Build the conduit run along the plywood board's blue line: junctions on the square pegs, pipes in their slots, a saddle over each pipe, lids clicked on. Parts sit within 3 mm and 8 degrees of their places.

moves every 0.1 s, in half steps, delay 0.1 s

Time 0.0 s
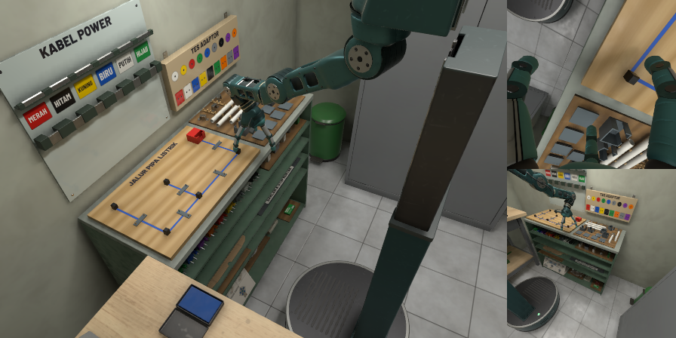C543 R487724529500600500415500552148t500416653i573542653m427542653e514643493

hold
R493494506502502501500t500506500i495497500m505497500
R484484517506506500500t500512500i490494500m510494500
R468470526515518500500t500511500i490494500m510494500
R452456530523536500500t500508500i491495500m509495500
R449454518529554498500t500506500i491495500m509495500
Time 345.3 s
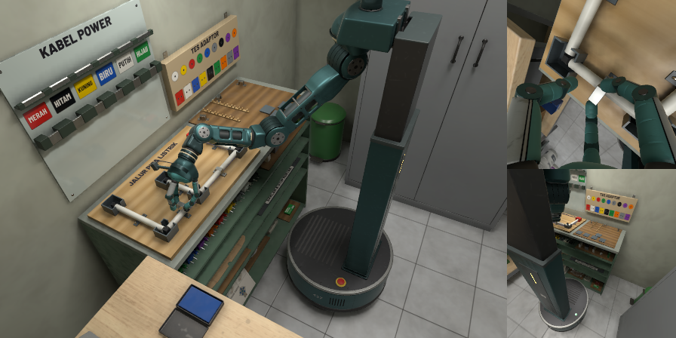C543 R425723448478589461543545578034t500470652i520511652m480511652e505697507

R500512500
R500512500
R500512500
R500512500
R500510500
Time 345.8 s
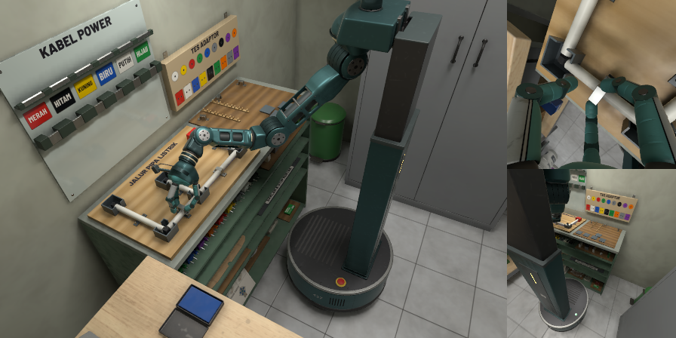C543 R425726448477589460543546578034t500470652i520511652m480511652e506697507

R500510500
R500512500
R501512502
hold
R500502500
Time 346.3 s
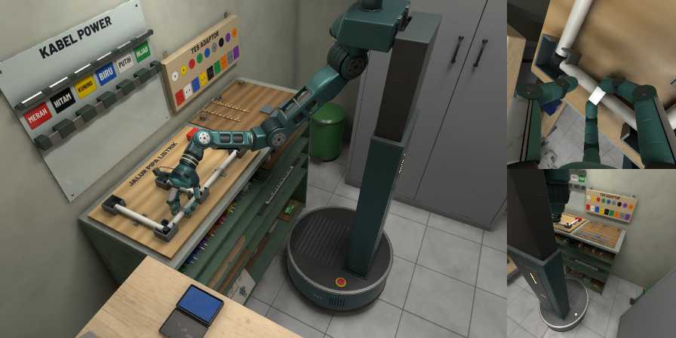C543 R425729448478589460543546578034t500470652i520511652m480511652e506698507

hold
hold
Ri505503500m495503500
Ri504503499m496503499
Rm496502499
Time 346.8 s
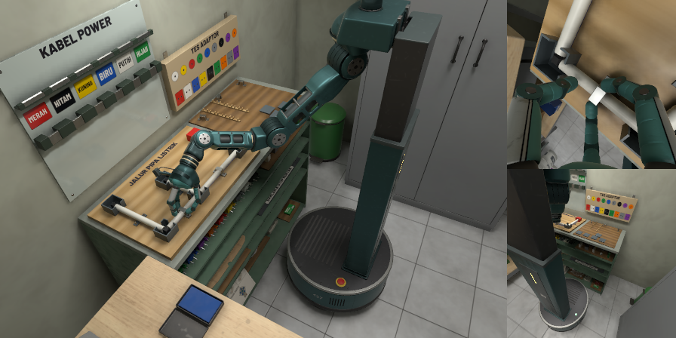C543 R425729448477589460543546578037t500470652i522512652m478513652e506698507

Ri504502500m496502500
Ri502501501m498501501
hold
Ri500500501
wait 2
R501478502t500501500i498499500m501499500
R502456506t500505499i493496498m506496498
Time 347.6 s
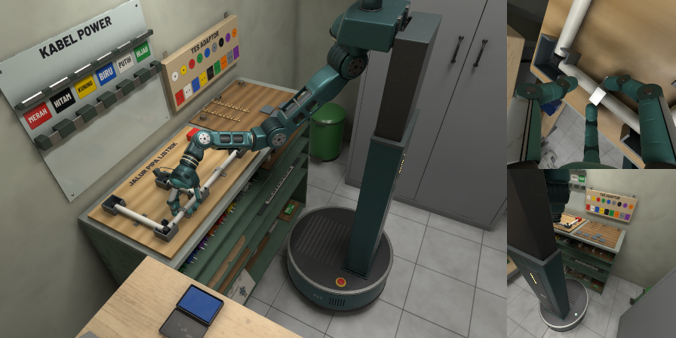C543 R425729448478589460543546578043t500470652i525515652m474515652e506698507

R503440534501502502500t500501500i498499500m501499500
R511440568501506502500i502501501m499501501
R516452601501514502500i504502501
R517468622501520504500
R520484631502524506500
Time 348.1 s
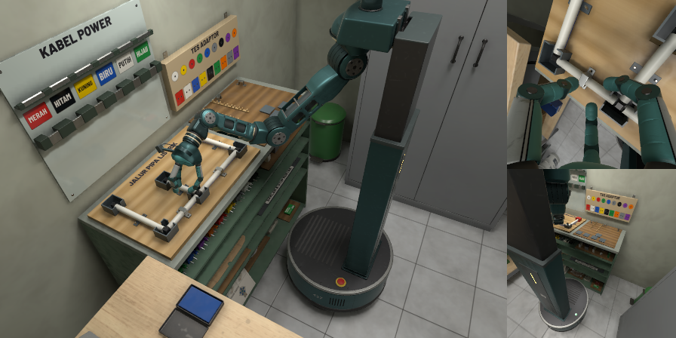C543 R427715465473589462548546575040t500471652i524514653m476514652e507701513

R521494633500526508500
R521500633500528508500
R521500633500528508500
R519500634498528509500
R519502634496528509500
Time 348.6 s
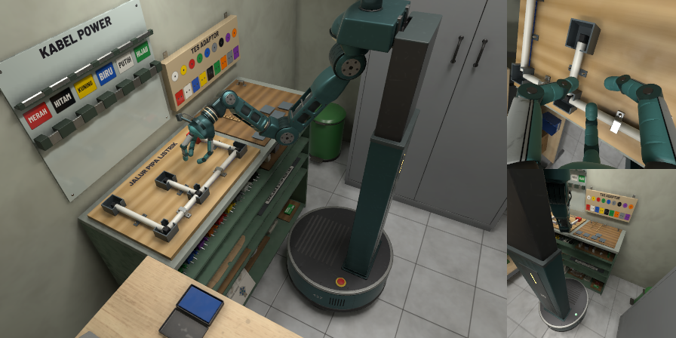C543 R432713500457586471560551561041t500471652i525514653m475514653e518713527

R521502633496528509500
R521502633497528511500
R519502634495528512500
R519502634493528512500
R521502633493526512500
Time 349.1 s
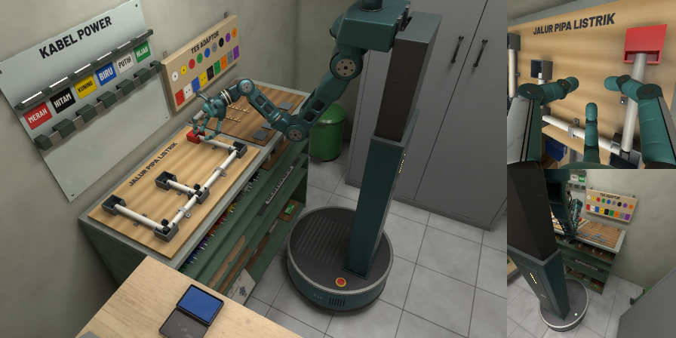C543 R436713536442579479568560541041t500471652i525514653m475514653e530719540

R520502631493526512500
R518500632491524513500
R518500632492524515500
R519500634492524515500
R521502633490524515500
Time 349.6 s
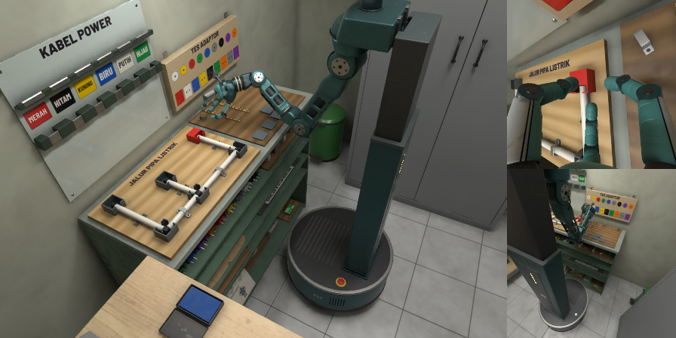C543 R441713572429570488567571521041t500471652i525514653m475514653e538721549

R521502633490522515500
R520502631490522515500
R518504630489520513500
R518506630489518513500
R518512624493514510500
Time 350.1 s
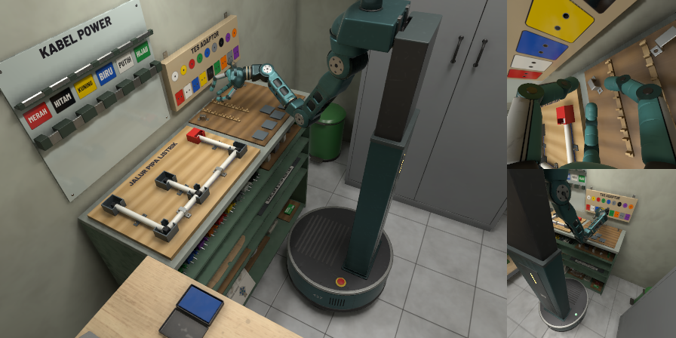C543 R446714608419559495559581500041t500471652i525514653m475514653e542718561

R515520608496508507500
R511528576
R506532544500502500500
R501522518500502500500
R501508504
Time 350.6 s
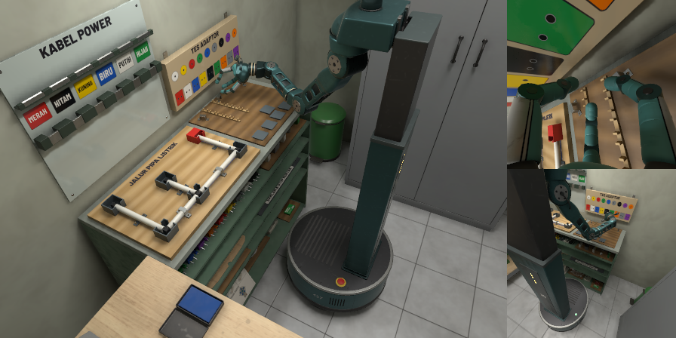C543 R449720629416555498555584494041t500471652i525514653m475514653e541712573

hold
hold
Rt500506501
Rt500505502
Rt500505502
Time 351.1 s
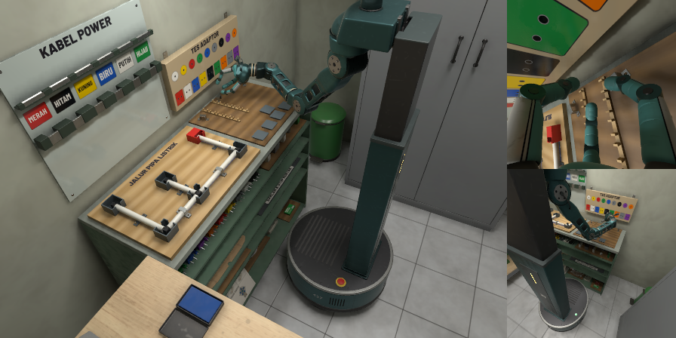C543 R449720629416554498554584494039t500474653i525514653m475514653e541712574

Rt500505501
Rt500507500
Rt500509499
Rt500509498
hold
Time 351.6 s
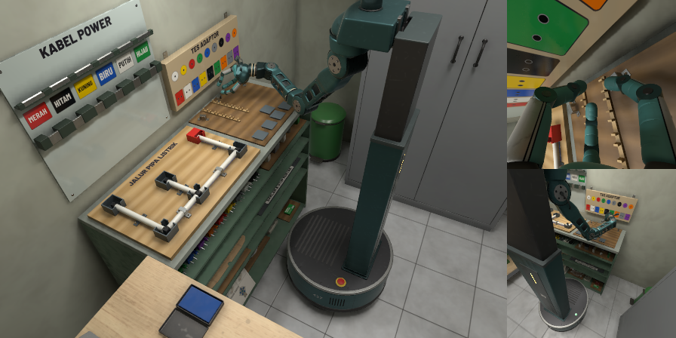C543 R449720629416554498554584494032t500485654i525514653m475514653e541712573

hold
R496510501
R491520505t500501500
R478524512500498500500
R470526519500496500500
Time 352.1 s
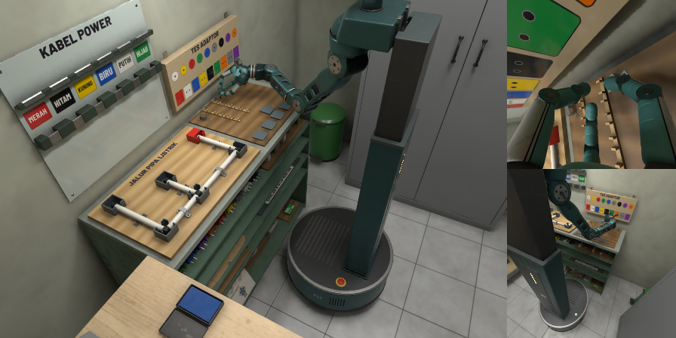C543 R447723630416554498554584494029t500489652i525514653m475514653e541711574

R475532515499496498500
R484534509
R493530504500498500500
R498522501
R500514500
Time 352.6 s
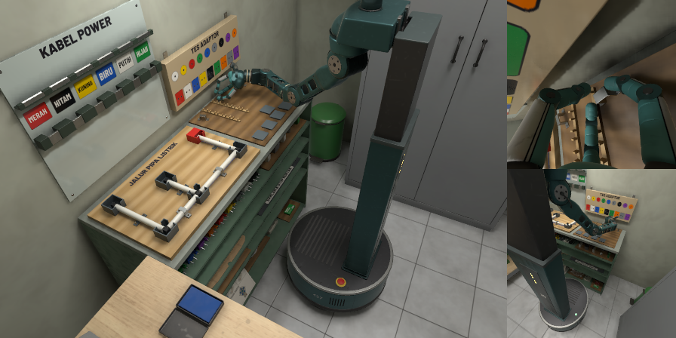C543 R442731633416555495555584496029t500490652i525514653m475514653e536705580

R500504500
hold
hold
Ri496498501m504498501
Ri492496498m508495498
Ri492495497m509495497
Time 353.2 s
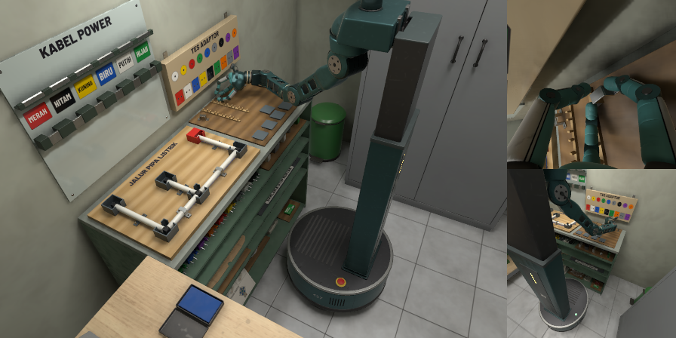C543 R442732633416555495555584496026t500490652i523514653m477513653e536704580

Ri491495496m509495496
Ri491495496m509495496
Ri491495496m509495496
hold
hold
hold
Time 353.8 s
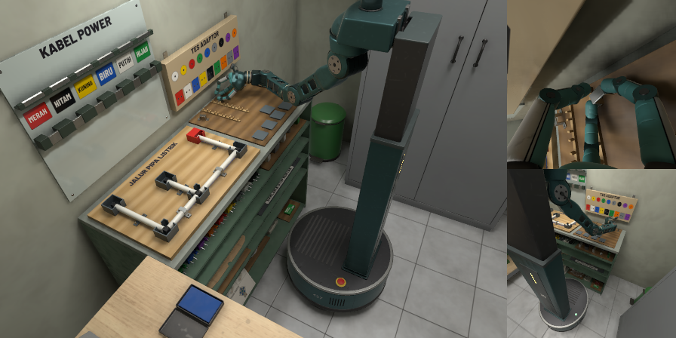C543 R442732633416555495555584496021t500490652i521512652m481511652e536704580

R500478500
R501458498504500501500
R512450484525494501500
R520452467551486503500
R515460463568484500500
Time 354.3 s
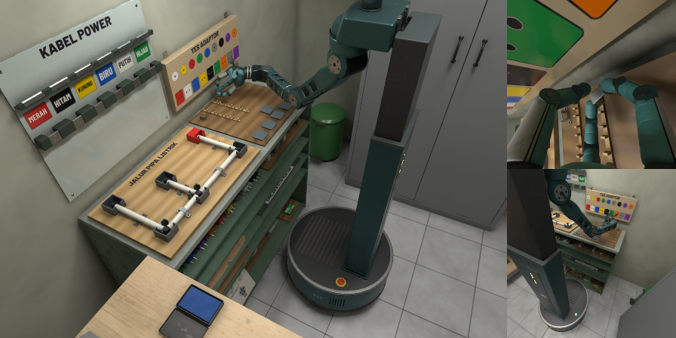C543 R444724631416555500554584508021t500490652i521512652m481511652e537707578

R504472462576486496500
R496484464579488493500
R495492466581488492500
R495494466581488492500
R497496466580488490500
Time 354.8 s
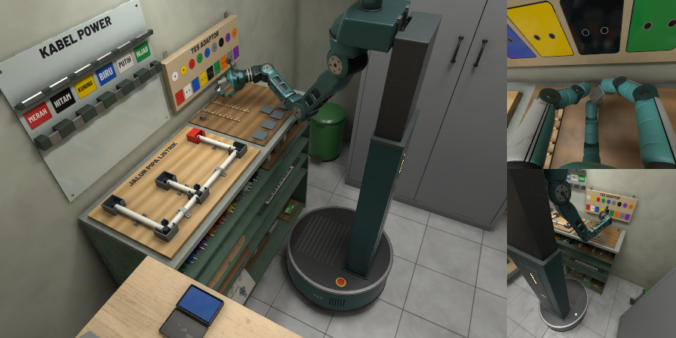C543 R445718622417549528553553566021t500490652i521512652m481511652e540715567

R498496463580486488500
R498494461580486488500
R498490461580486490500
R498486461580484490500
R498482461580484488500
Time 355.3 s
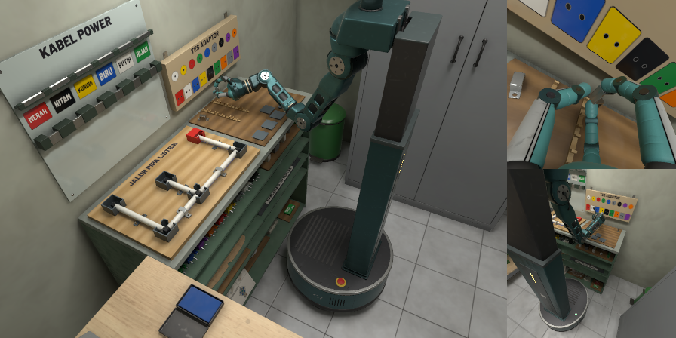C543 R444716612416527547545487588021t500490652i521512652m481511652e543720557

R497478459580484488500
R496478457580482488500
R498478455578482489500
R499482452577482487500
R499484452577482487500
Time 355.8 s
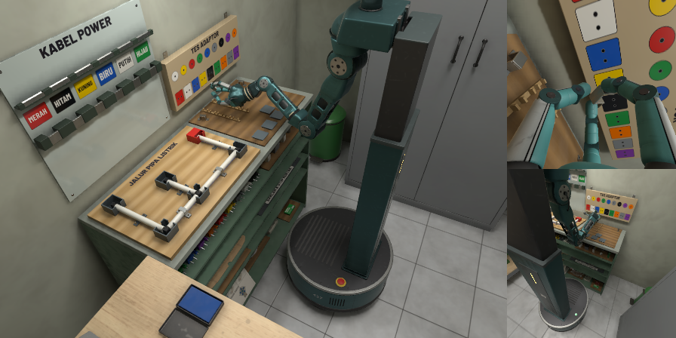C543 R443709601410501544528425560021t500490652i521512652m481511652e546724549

R497480453575482487500
R498476457572484488500
R497476466557486490500
R497480474542490493500
R498488486524496497500
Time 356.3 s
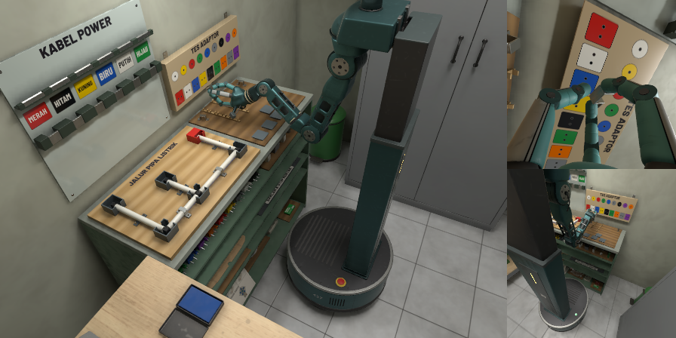C543 R443704590404489526514401508021t500490652i521512652m481511652e548725544

hold
hold
hold
R498490492514496498500
R497480480532490497500
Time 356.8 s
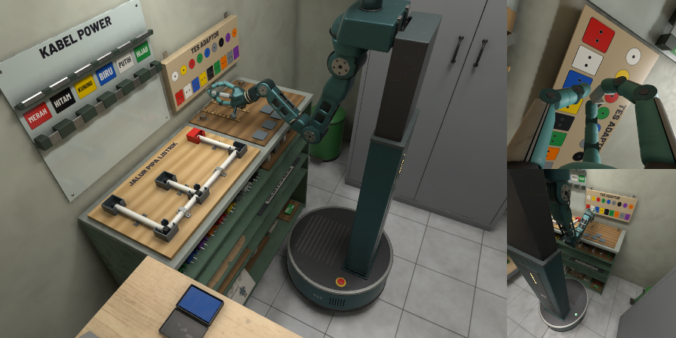C543 R443703588404487525513401501021t500490652i521512652m481511652e548725543

R496468470550488494500
R498464463562488493500
R498466457574488490500
R497478453577488485500
R497494453578488480500
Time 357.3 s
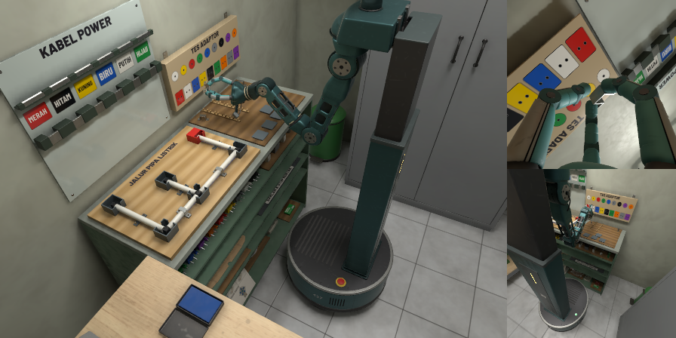C543 R442695578401487506509414449021t500490652i521512652m481511652e548726541

R499512452577486477500
R504530453574486473500
R506546455572488469500
R510554456572486468500
R511558457571484466500
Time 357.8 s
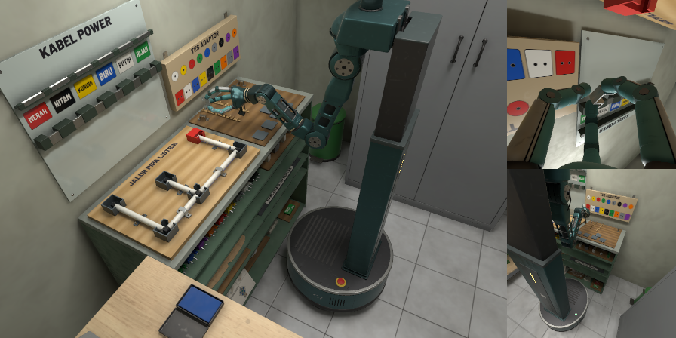C543 R442702566401513492503465406021t500490652i521512652m481511652e550727536

R512552459572484468500
R510544462572484469500
R509530464574482473500
R505522465575482477500
R502512464575482479500
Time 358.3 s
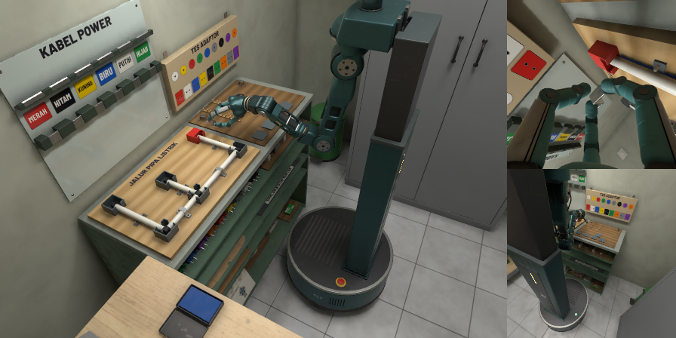C543 R445714556410544497517529406021t500490652i521512652m481511652e556728532

R502506462576482481500
R502504462576480483500
R501506460576480483500
R501510460570482485500
R501518465560484485500
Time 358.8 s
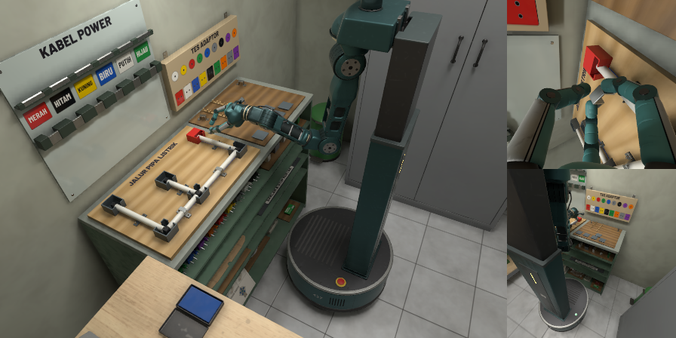C543 R446716546417553518539578451021t500490652i521512652m481511652e559728529

R501526473544486488500
R501530481529488492500
R502522491
R499508498504498499500
hold
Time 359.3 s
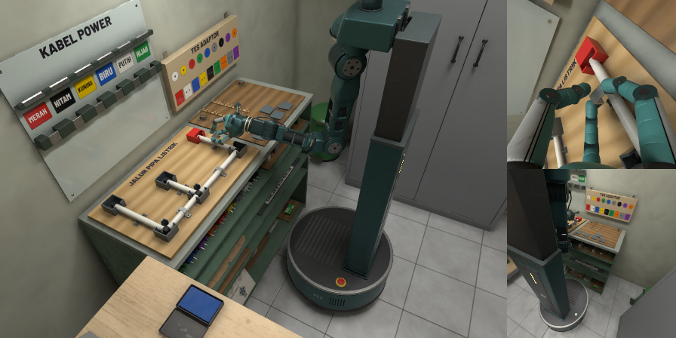C543 R447722541419553527549585480021t500490652i521512652m481511652e563729529

hold
hold
R502504499499502498500
R501508498499506498500
R501510498
R499510498
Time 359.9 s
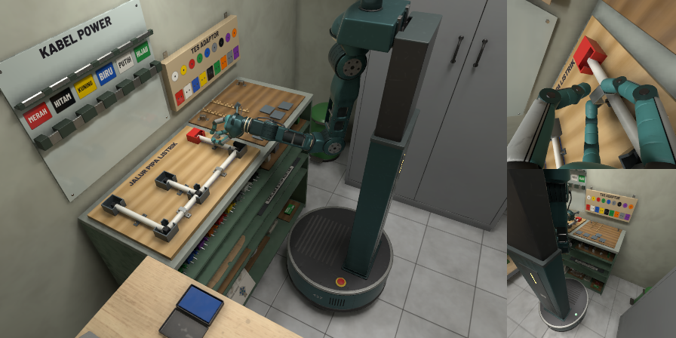C543 R447723541421554529549584479021t500490652i521512652m481511652e563729529

R500512500
R502512499
R502512499
R500512500
R500512500
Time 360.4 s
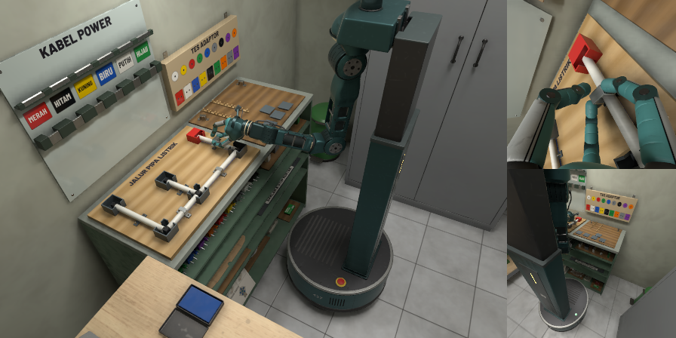C543 R447726540421554529549584479021t500490652i521512652m481511652e564729529

R500512500
R500512500
R500510500
hold
hold
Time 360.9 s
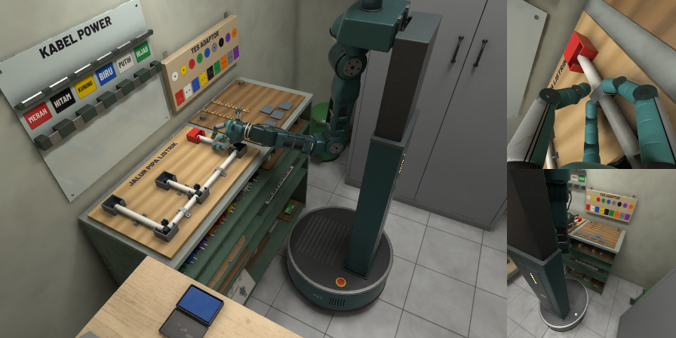C543 R447729540421553529549584479021t500490652i521512652m481511651e565729529

hold
Ri495497498m505497498
R500502500i499500500m501500500
Rt500499500i501500500m499500500
R500500500t500498500i501501500m499501500
Rt500497500i502501500m498501500
R498496501t500497500i503502500m498501500
R500480500t500488500i508505500m493504500
R497462505499502498500t500483500i512507500m491505500
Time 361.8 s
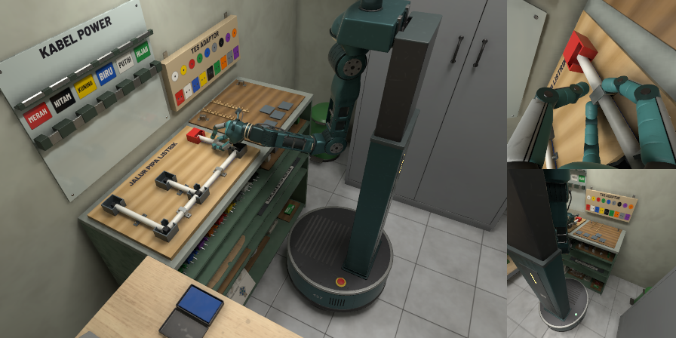C543 R447729540421554529549584479027t500487652i523513652m478513652e565729529

R489450526492512494500i507504500m494504500
R482448553482526486500i502501500m498501500
R473460576473542478500i498499500m501499500
R465478589470556473500i496498500m503498500
R463490598472566475500i496498500
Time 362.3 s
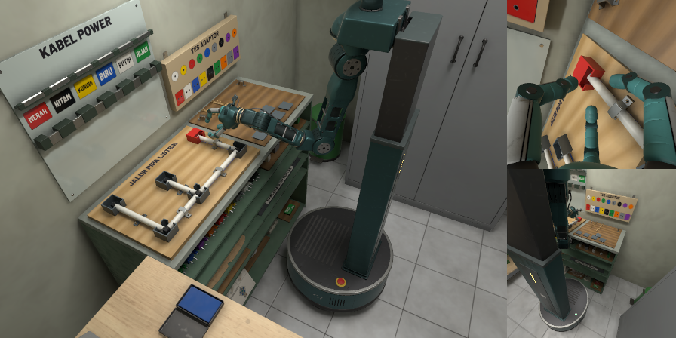C543 R444718551432564535551576460050t500470652i531518652m471517652e549727528

R463494599477570477500i496498500
R465496597486570479500
R466498593493570481500
R469502583498562486500
R473506574501552489500
